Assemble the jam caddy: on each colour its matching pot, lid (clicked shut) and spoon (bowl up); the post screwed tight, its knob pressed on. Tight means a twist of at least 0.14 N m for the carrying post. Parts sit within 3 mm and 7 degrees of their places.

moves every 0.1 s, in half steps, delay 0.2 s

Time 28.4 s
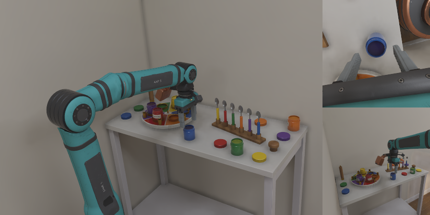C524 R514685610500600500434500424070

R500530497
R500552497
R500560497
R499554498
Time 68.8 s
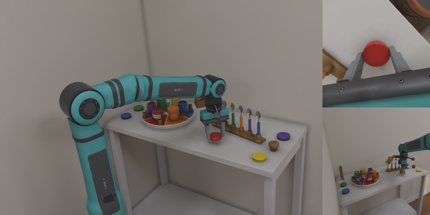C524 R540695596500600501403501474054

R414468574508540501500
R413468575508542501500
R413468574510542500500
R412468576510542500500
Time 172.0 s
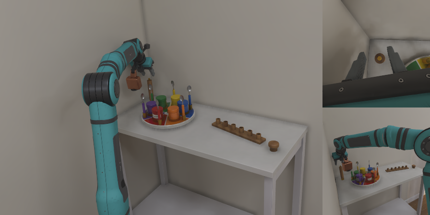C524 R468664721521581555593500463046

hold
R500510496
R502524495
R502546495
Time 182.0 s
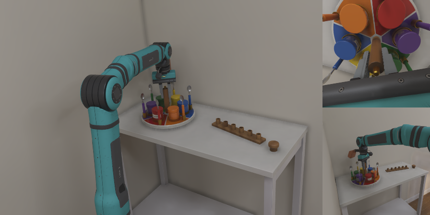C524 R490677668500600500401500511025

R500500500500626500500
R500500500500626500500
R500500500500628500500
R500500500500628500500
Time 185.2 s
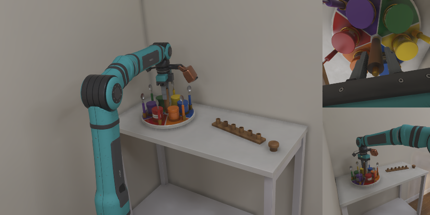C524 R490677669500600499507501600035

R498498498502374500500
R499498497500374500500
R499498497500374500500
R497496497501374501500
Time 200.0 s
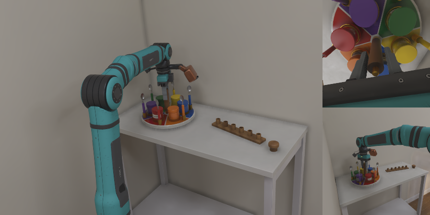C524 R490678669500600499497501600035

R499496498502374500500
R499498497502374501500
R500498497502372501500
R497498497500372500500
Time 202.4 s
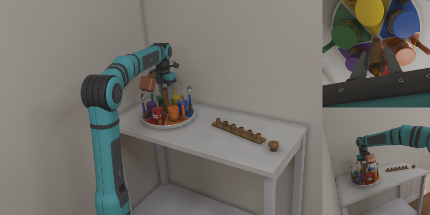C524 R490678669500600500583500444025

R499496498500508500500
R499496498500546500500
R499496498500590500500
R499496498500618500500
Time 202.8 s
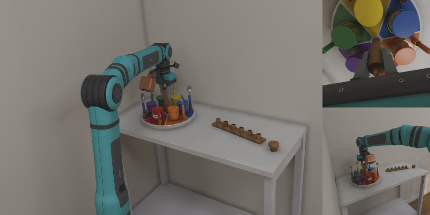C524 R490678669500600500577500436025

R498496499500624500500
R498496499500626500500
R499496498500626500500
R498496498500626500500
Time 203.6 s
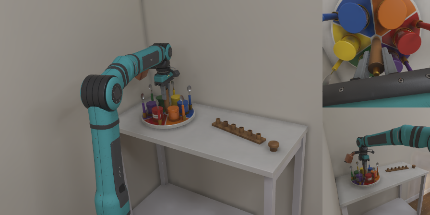C524 R490678668500600500433500426025

R498496499500626500500
R498496499500626500500
R498496500500626500500
R498496500500626500500
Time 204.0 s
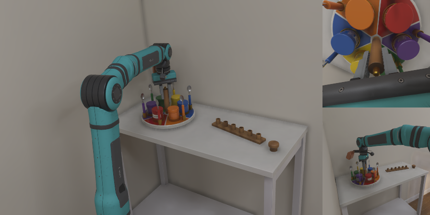C524 R490678668500600500401500489025

R498496500500626500500
R500496500500626500500
R500496500500628500500
R500496500500628500500
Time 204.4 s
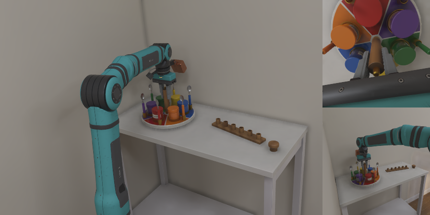C524 R490678668500600500425500566025

R500496500500626500500
R500496500500626500500
R500496500500626500500
R500496498500626500500
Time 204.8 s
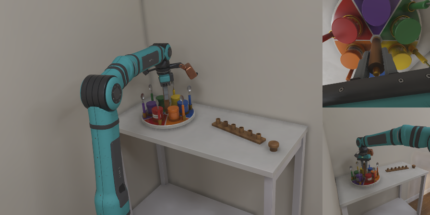C524 R490678669500600500498500600025

R499496498500626500500
R499496498500628500500
R499496498500628500500
R500496497500626500500
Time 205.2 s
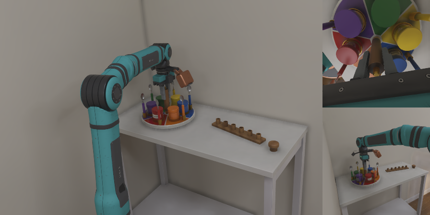C524 R490678669500600500572500569025

R499496497500618500500
R500496498500580500500
R500496498500538500500
hold
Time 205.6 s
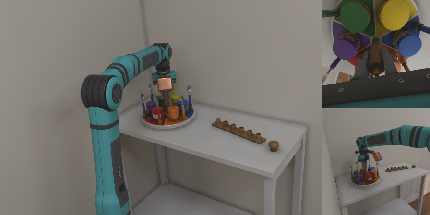C524 R490678669500600500600500493025

hold
hold
R498496498500500500510
hold
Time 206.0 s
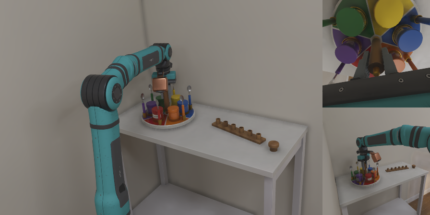C524 R490678669500600500599500489025

hold
hold
R500498498500474500500
R500498498500430500500
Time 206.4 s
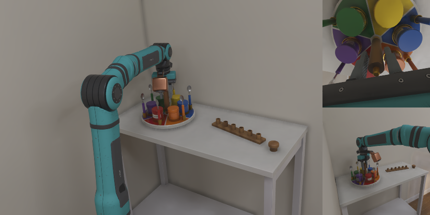C524 R490678669500600500599500488035

R498498498502394500500
R498498498502376500500
R497496497501374498500
R499496497501374498500
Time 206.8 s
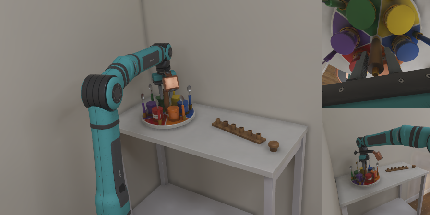C524 R490678669500600500594500535035

R497498498501374498500
R497498497500372500500
R498498496500372500500
R499496498502374499500
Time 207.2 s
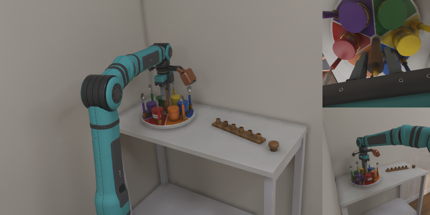C524 R490678669500600500538500593035

R500496498502374500500
R498496498502374500500
R499498497500374500500
R497498498500374500500
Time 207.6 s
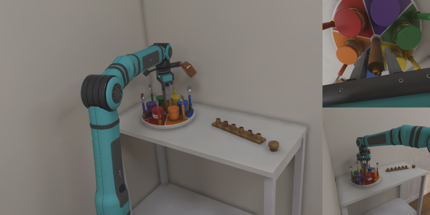C524 R490678669500600500457500590035

R497498497501398499500
R499496498503442500500
hold
R499498498
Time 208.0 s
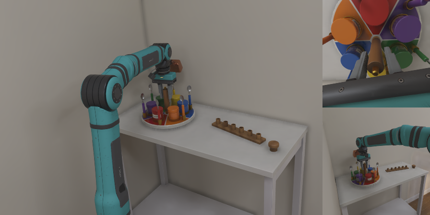C524 R490678669501600500407501536035

R497498499500502500478
hold
hold
hold
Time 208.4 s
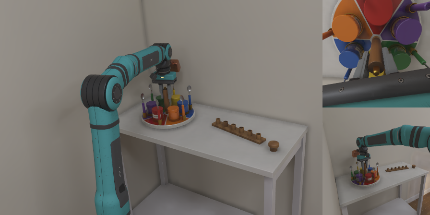C524 R490678669500600500406500535025

R499498498500524500500
R499498498500566500500
R499498498500602500500
R499498498500616500500
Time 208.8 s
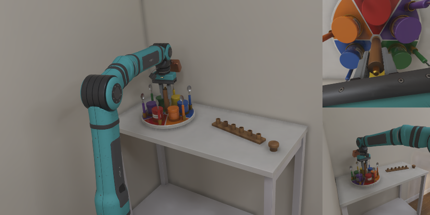C524 R490678669500600500410500543025

R497498497500620500500
R497498498500620500500
R498498499500620500500
R498498499500620500500
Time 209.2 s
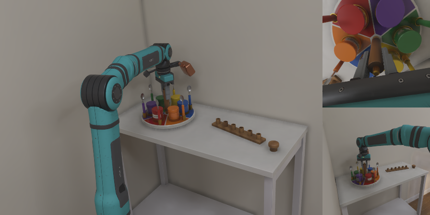C524 R490678669500600500464500593025

R498498498500622500500
R498498498500622500500
R497498499500620500500
R497498499500620500500
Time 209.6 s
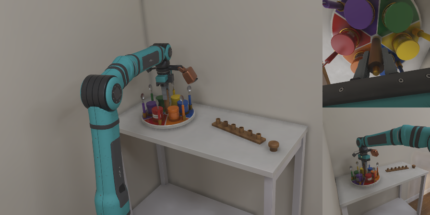C524 R490678669500600500541500591025

R497498500500598500500
R498498499500558500500
hold
hold
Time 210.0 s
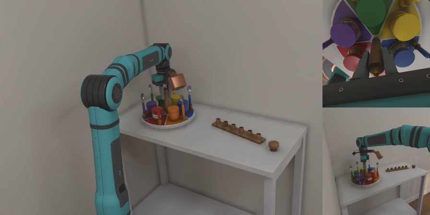C524 R490678669500600500589500545025

hold
R499498497500504500517
hold
hold
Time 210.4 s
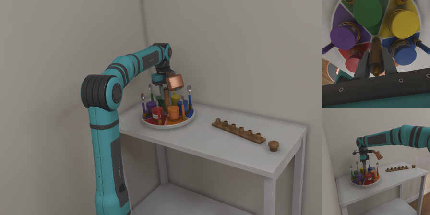C524 R490678669500600500591500541038

R498496499
R498494499
R498482499
R499464497
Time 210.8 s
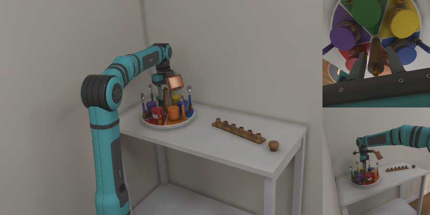C524 R490678669500600500592500540042

R497430497
R500406496
R510402487
R527418473
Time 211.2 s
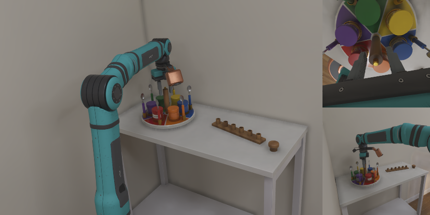C524 R490667669500600500592500540042

R553450449
R577478429
R589504416
R592516414500500500518
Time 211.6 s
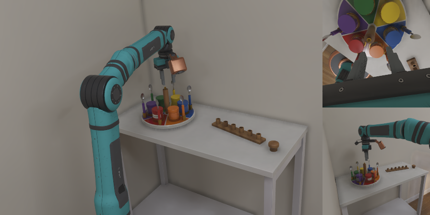C524 R497657663500600500592500540042

R592524414
R592526414
R593526412
R593526412
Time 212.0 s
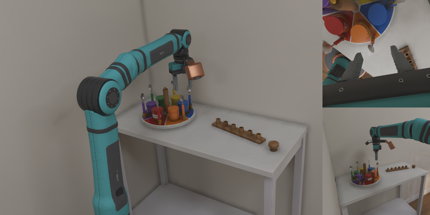C524 R517661645499600500592501540060

R593528412
R592528414
R592528414
R594528415
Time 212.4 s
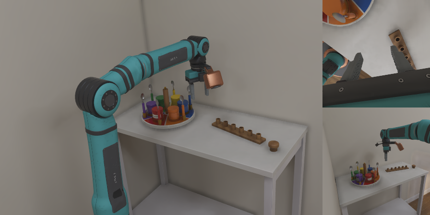C524 R534666629499600500592501540060

R593528412
R593528412499500497500
R593528412
R592528414
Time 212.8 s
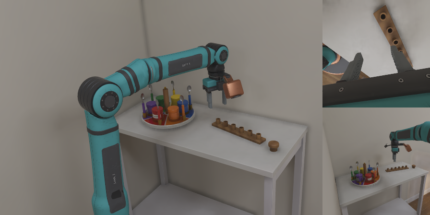C524 R549671616499600500592501540060

R592528414
R594526415
R595526413
R593528412
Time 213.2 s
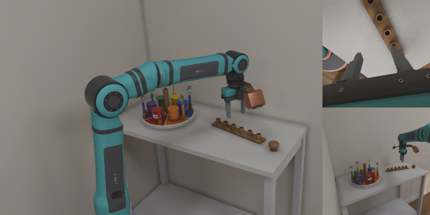C524 R567676600499600500592500540060

R593528412
R592528416
R584528423
R570530435
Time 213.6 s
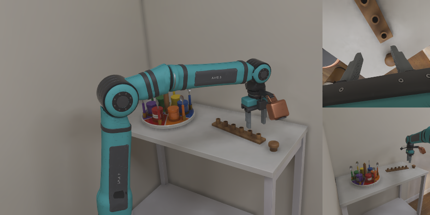C524 R587682582500600500592500540060

R546530455
R525524474
R507514488
hold
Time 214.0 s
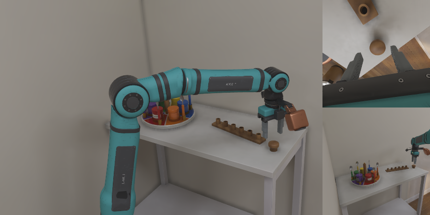C524 R596688573500600500592500540060

hold
hold
R498510499
R498522499
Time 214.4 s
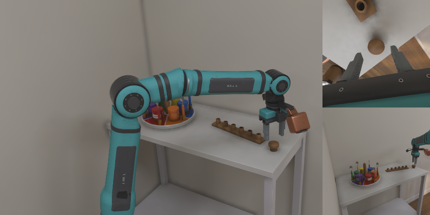C524 R597689573500600500592500540060

R498538499
R498546499
R498540499
R498528499
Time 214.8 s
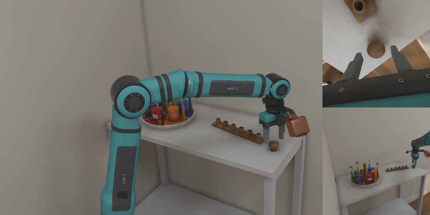C524 R597694573500600500592500540060

hold
R499502497
hold
R497498497500500500469
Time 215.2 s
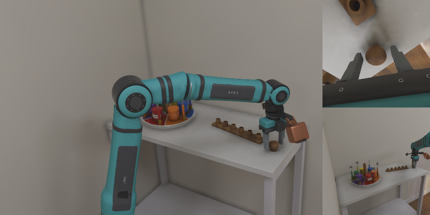C524 R597699573500600500592500540060

hold
hold
hold
hold
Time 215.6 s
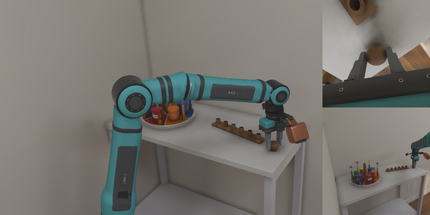C524 R597699573500600500592500540040

hold
R498482499
R495464502
R481434514
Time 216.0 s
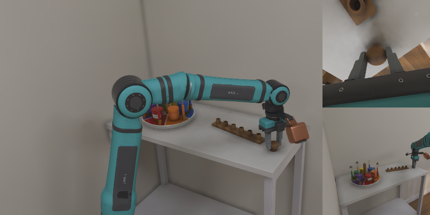C524 R597699573500600500592500540039

R464416528
R442414549
R426424564
R415440574
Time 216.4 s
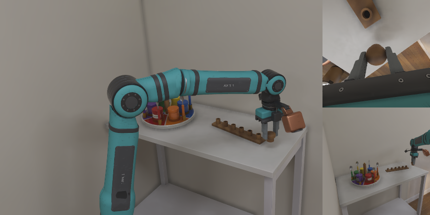C524 R593688576500600499592500540039

R409452578
R406462581
R403466582
R403468582
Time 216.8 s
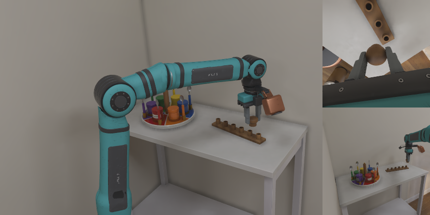C524 R577677591501600499592500540039

R403466582
R405466583
R404468585
R402468584
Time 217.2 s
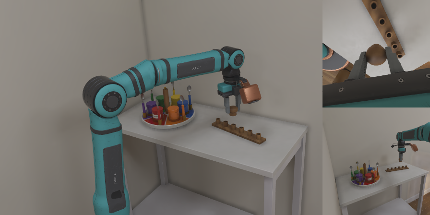C524 R558670608501600499592500540039

R403466582
R403466582
R405466583
R404468585
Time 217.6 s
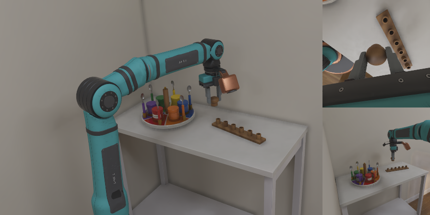C524 R542665622501600499592500540039

R404468585
R404468585
R403468582
R403468582
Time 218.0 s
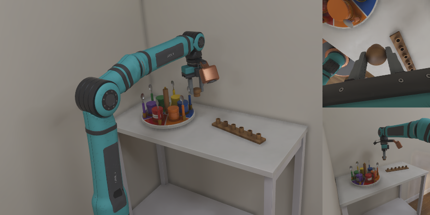C524 R525659638501600499592500540039

R403468582
R404468585
R405474583
R413490575
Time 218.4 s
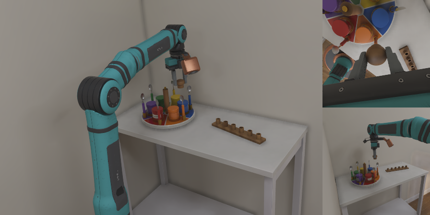C524 R507654654501600499592500540039

R426506564
R452520540
R476524520
R491518505
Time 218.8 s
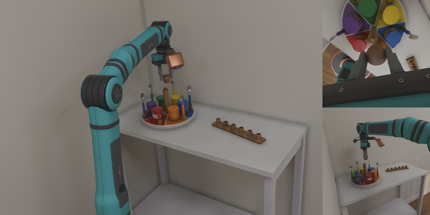C524 R491653668501600499592500540039

hold
hold
hold
R499506497
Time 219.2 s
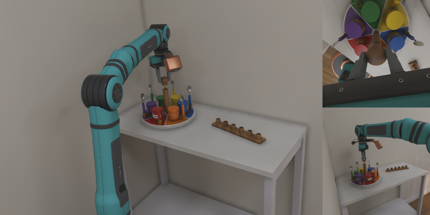C524 R490656669500600500592500540039

R499516497497500501500
R499518497
R498516499
R498518499
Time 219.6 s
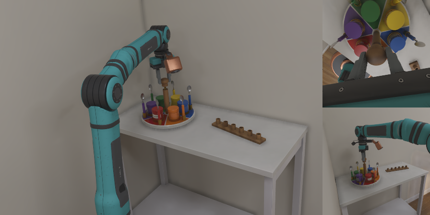C524 R490658669499600499592501540039

R498522499
R499526497
R499526497
R498524499
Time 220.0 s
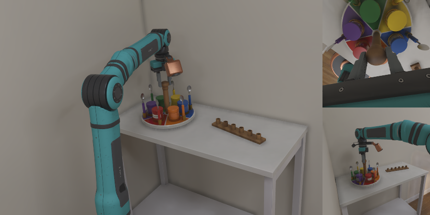C524 R490662669499600498592501540039

hold
hold
R498510499
R498500499
